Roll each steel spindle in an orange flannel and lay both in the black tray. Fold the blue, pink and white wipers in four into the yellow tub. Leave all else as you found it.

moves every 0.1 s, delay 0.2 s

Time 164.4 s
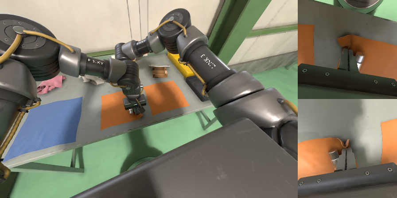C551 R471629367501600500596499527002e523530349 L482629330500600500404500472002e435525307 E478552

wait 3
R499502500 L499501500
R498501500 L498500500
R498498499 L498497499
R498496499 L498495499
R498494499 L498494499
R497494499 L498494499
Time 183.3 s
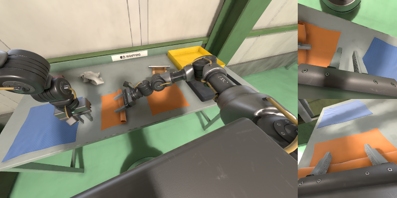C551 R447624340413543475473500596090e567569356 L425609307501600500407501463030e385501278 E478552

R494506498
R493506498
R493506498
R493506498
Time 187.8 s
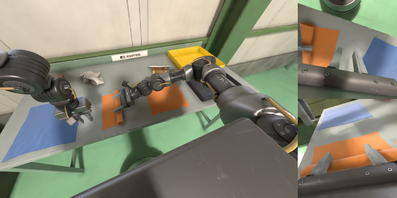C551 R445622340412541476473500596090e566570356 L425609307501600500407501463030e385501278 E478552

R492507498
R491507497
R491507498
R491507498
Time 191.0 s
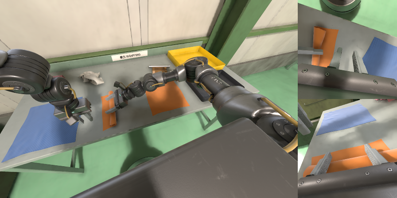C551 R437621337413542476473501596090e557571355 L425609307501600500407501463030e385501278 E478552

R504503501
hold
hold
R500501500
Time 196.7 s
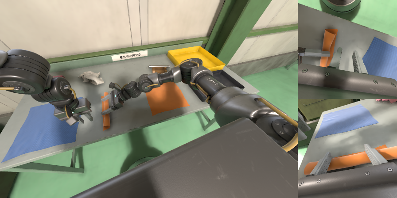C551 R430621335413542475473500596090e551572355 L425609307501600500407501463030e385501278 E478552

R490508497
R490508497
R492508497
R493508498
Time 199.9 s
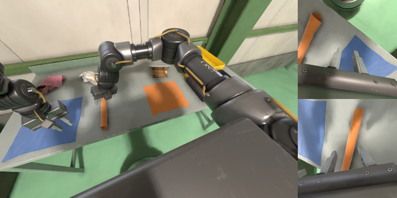C551 R434611337457590504572532562057e522541350 L407604298500600500423501436030e367505261 E478552

R498508497493513490500e477493487 L491498495500496500500
R498508497493513490500e476489485 L492498495499496501500
R498508497493512491500e478488485 L492498496499496501500
R498508497494510492500e480493486 L493498497500496500500
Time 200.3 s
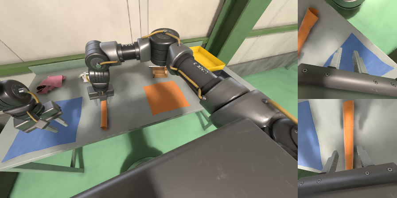C551 R433615336472596500587525543051e512540345 L403604296501600500427501432030e364507257 E478552

R498512498496507494500e486499490 L494498497500497500500
R497515499498504497497e490508494 L496499498500498500500
R499511499e496507498 L498499499
R500504500
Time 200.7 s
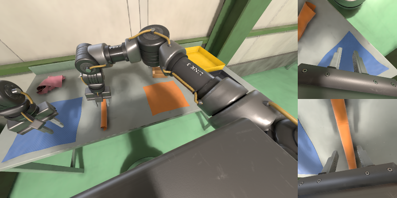C551 R432619335483598495594518528051e504537340 L400603295500600500431500428030e362507254 E478552

hold
hold
hold
hold
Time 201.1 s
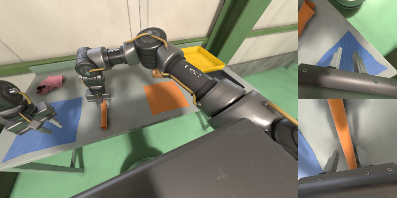C551 R432622335484599495595517527048e502539339 L399603294500600500431500427030e362506253 E478552

hold
R500504500500500499500 L501500500
R500508500501500498497
R499510500501500497500
R498509501501500497500
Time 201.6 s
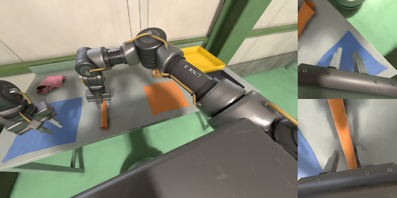C551 R432622335484599495595517527048e502539339 L399603294500600500431500427030e362506254 E478552

R498509501501500497500
R499509500501500497500
hold
hold
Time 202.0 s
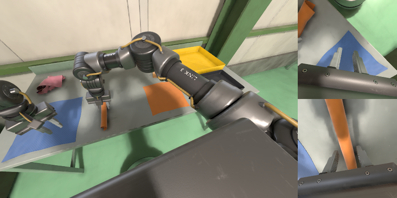C551 R431626335489599496596512527048e498541336 L399603294500600500431500427030e362506254 E478552

hold
hold
R500500500
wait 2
R500500500501500500460
R500500500501500500460
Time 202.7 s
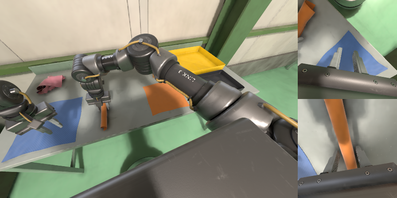C551 R431628335490599497596510527045e497542335 L399603294500600500431500427030e362506254 E478552

R500500500500500500460
R500500500500500500472
hold
hold
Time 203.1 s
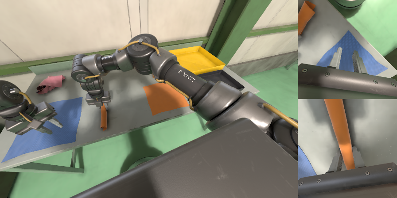C551 R431628335490599497596510527027e497542335 L399603294500600500431500427030e362506254 E478552

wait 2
R500489500
R502477501
R511468504500503500500e512474506
R524464508500506498500e520468510
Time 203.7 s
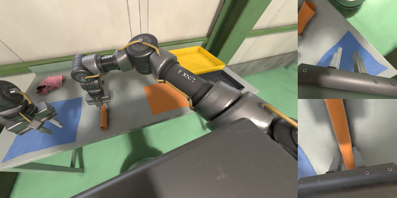C551 R431627335490600497596510527027e497541335 L399603294500600500431500427030e362506253 E478552

R537470512500508497500e527469514
R544480514500510496500e532474516
R547487516500511495500e532476514
R547488516500511495500e533476512
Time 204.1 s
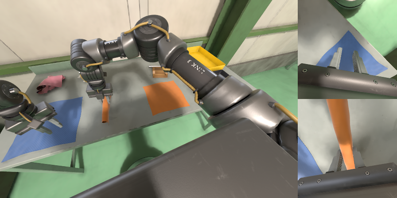C551 R440614338492600498598508520027e505530339 L399603294500600500431500427030e362506254 E478552

R546489515500511496500e536482513
R546491515500512497500e538489514
R546494516500512498500e541495515
R546496517500512500500e543499515
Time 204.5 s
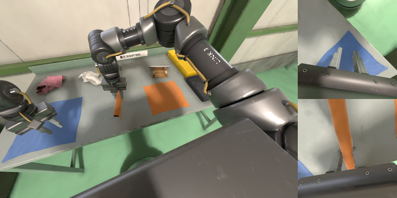C551 R459610345498600499600502504027e519521345 L399603294500600500431500427030e362506253 E478552

R546497517500512500500e543494511
R546497516500513500500e542488506
R545497516500513500500e541490504
R546497516500513499500e542496504
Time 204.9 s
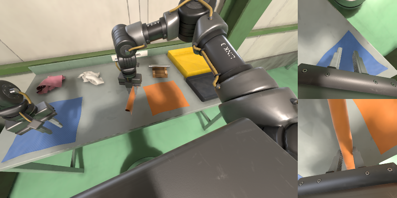C551 R479609352499600499599500487027e537519350 L399603294500600500431500427030e362506253 E478552

R546498517500512499500e543501504
R546498517500512500500e543502502
R546497517500513500500e543500499
R546497516500513500500e541500497
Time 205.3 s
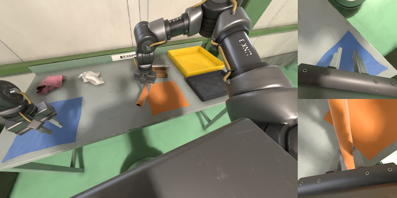C551 R498609359500600499595500469027e555518352 L399603294500600500431500427030e362506253 E478552

R546497516500513499500e540502496
R546497516500513499500e539502494
R545497516501512500500e538502492
R545497516501512500500e537502491
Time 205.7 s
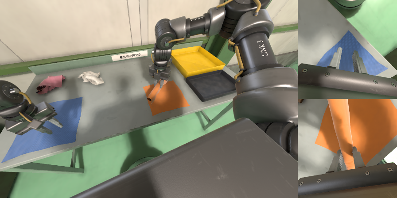C551 R517609366500600499588500452027e573519352 L399603294500600500431500427030e362507253 E478552

R545497516500513500500e534502490
R545497517500513500500e531504490
R545497517500512499500e530504489
R546497517500512499500e528504489
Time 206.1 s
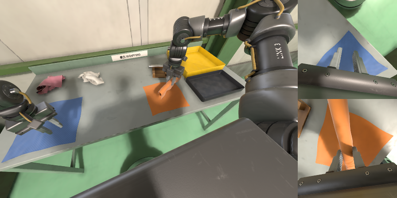C551 R536609373499600499577500436027e589520348 L399603294500600500431500427030e362506253 E478552

R546497516501513500500e527504488
R546498516501512500500e525504488
R545499517502511500500e523506489
R545500518502510500500e521506489
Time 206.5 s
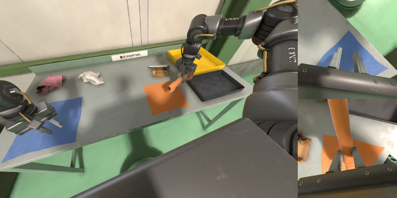C551 R555608380499600499565500424027e601522343 L399603294500600500431500427030e362506253 E478552

R545501518503509501500e520507489
R544501517503508501500e519507489
R544500517503508501500
R544500518503508501500
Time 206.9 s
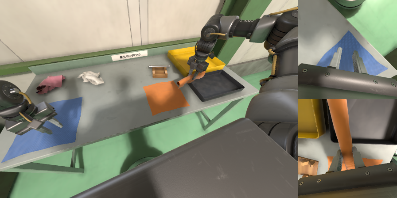C551 R575609388498600502553503415027e610525338 L399603294500600500431500427030e362506253 E478552

R545500519504509500500
R544501518504509500500
R544501517503508501500
R543503516503508501500
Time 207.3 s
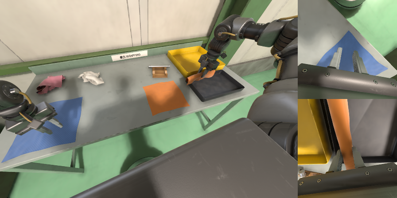C551 R594611395497600506542507410027e616529335 L399603294500600500431500427030e362507253 E478552

R533512513503506500500
R522521509502504500500
R510523504501502500500
R502518501
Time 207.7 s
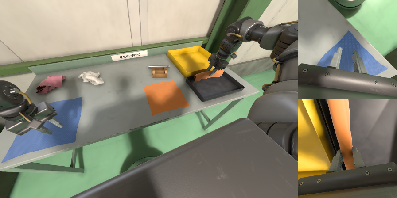C551 R611614402496599511532511406027e618533335 L399603294500600500431500427030e361507253 E478552

R499509499
hold
hold
hold
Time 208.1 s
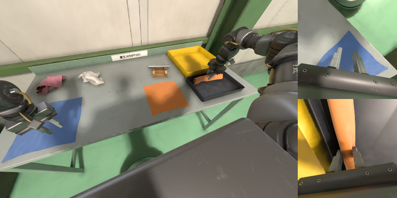C552 R614623403496599511530512405027e617537336 L399603294500600500431500427030e362506253 E478552

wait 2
R499496499
hold
R499496500
hold
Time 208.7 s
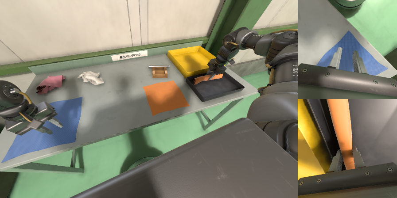C551 R613623403496599511530512405027e618537336 L399603294500600500431500427030e362507253 E478552

hold
hold
R500497498
hold
R500498497
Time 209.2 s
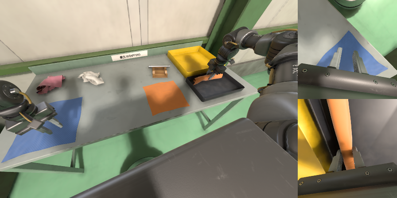C551 R613623403496599511530512405027e617537336 L399603294500600500431500427030e362506253 E478552

R500499497
R501499496
R501499496
R500499496
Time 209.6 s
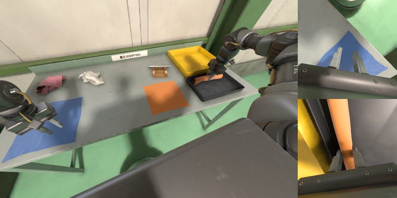C551 R614623403496599511530512405027e618537335 L399603294500600500431500427030e362506253 E478552

R500499496
R501499496
R501499496
R501499496
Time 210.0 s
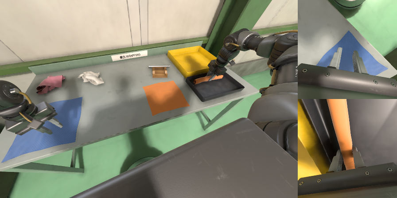C551 R614624401496599511530512405027e620538334 L399603294500600500431500427030e362506253 E478552

R500499496
R500499496
R501499497
R501499497
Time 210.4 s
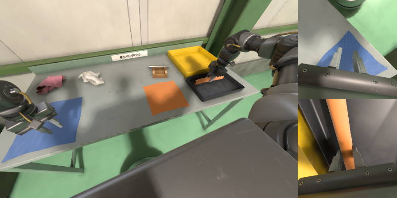C551 R614625400496599511530512405027e621538333 L399603294500600500431500427030e362507253 E478552

R501499496
R500499496
R500500497
R500500497
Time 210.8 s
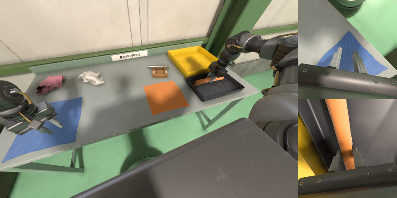C551 R615626399496599511530512405027e622539332 L399603294500600500431500427030e362506253 E478552

R500501498e502507499
R500502498
R501503498
R500498500
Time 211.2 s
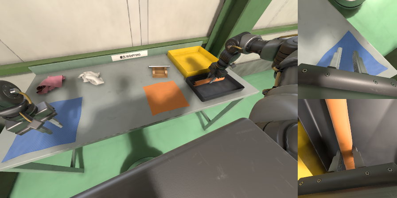C551 R615626398496599512530512405027e623540331 L399603294500600500431500427030e362507254 E478552

hold
hold
hold
hold
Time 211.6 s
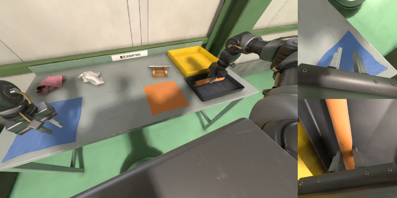C551 R615626398496599511530512405027e623541331 L399603294500600500431500427030e362506253 E478552

hold
hold
R500498499
R500500499500500500510
R500500499500500500507
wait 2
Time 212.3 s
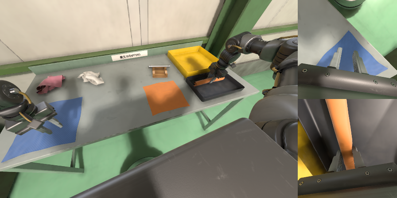C551 R615626398496599511530512405027e623541331 L399603294500600500431500427030e362506253 E478552

R500501500500500500505
R500500500
R500499500
hold
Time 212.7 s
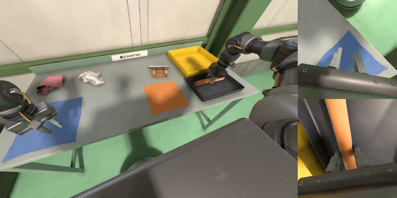C551 R615626398496599511530512405034e623541331 L399603294500600500431500427030e362506254 E478552

hold
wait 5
R501500500
hold
hold
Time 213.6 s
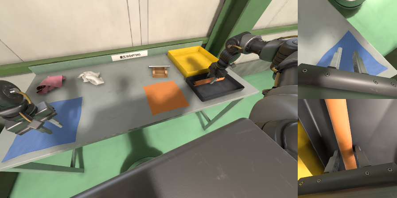C551 R615626398496599511530512405042e623541331 L399603294500600500431500427030e362506254 E478552

hold
R500489499
R499477497500501500504
R496464497501501500500
R491460499501502500500
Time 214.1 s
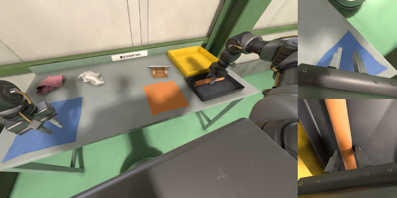C551 R615625398496599511530512405042e624540331 L399603294500600500431500427030e362506253 E478552

R476469507503503500500
R462483514505505500500
R455493518506507501500e486493512
R454496519506507501500e483493514
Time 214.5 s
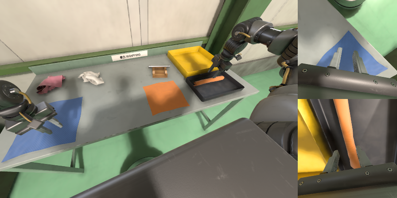C551 R611611399496599514527515405046e624535330 L399603294500600500431500427030e362506254 E478552

R454495519506507501497e481495515
R454495518506507501500e479496516
R454495519506507502500e477495516
R454496519506507502500
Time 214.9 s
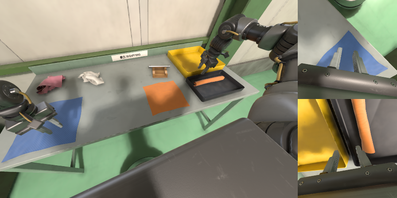C551 R592608406498597523518523404046e617533335 L399603294500600500431500427030e362506254 E478552

R454496519506507501500
R454495519506507501500
R454496518506506501500
R454497518505504501500
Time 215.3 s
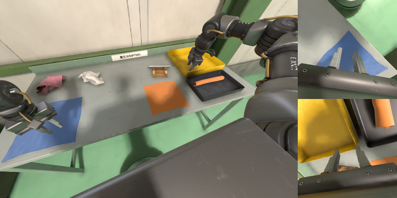C551 R572606414499595531507531405043e606531343 L399603294500600500431500427030e362506254 E478552

R454499518
R454500518501501500500
R454502517
R454502517
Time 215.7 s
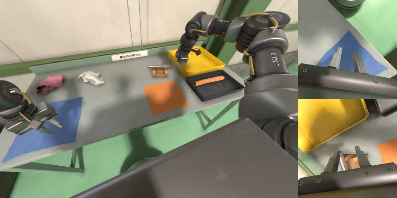C551 R553605422500593537501537407043e591530350 L399603294500600500431500427030e362506254 E478552

R455502517
R456503517
R463510517
R472516516
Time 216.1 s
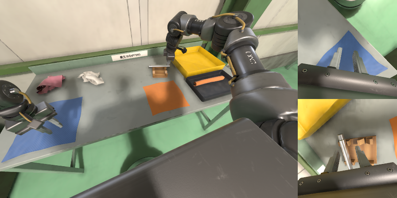C551 R534606429500593537500537407043e570532356 L399603294500600500431500427030e362506254 E478552

R486519513
R496517510
R501511505
hold
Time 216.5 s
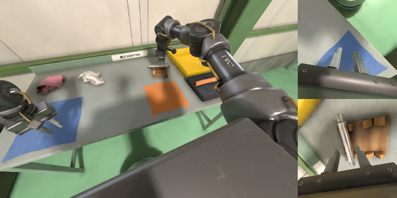C551 R522612436500593537500537407043e551538357 L400603294500600500431500427030e362506253 E478552

hold
hold
R500505502
R500510504
